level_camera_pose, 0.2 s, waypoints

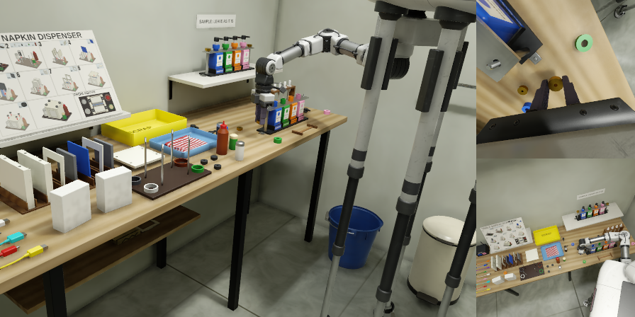R 130 506 1686, -1 100 -1, 47 0 -88, 27. Base. Camera 581, 3 38 93, 100 -8 0
R533626671499600499547500412027 B500500500

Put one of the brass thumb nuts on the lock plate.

R533614673500600499565500424000
